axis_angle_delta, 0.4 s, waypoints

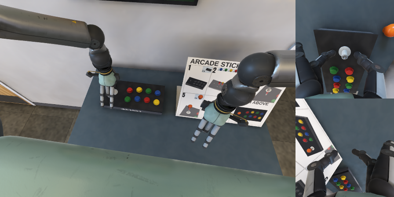R 357 -200 924, 0 1 -100, -94 35 0, 37, tips 0 -28 145, 23 98 133, 0 26 146, -23 98 133. L 496 244 865, -1 0 -100, 100 -1 -1, 48, tips 0 34 145, 23 -101 130, 0 -32 146, -23 -102 130. Base. Head 8 60. Camera 121 9 1475, 49 7 -87, 14 -99 0

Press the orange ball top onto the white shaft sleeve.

right position: 0.0 0.0 0.0; gripper: 3.7; thumb: 0.0 0.0 0.0; index: 0.0 0.3 -0.3; middle: 0.0 0.0 0.0; ring: 0.0 0.4 -0.4
left position: 0.1 0.1 3.0; rotation: -0.07 0.02 -1.00 0.2; gripper: 4.8; thumb: 0.0 0.0 0.0; index: 0.0 -0.1 -0.1; middle: 0.0 0.0 0.0; ring: 0.0 -0.1 0.0
base: 0.0 0.0 0.0
head: -0.1 -0.1
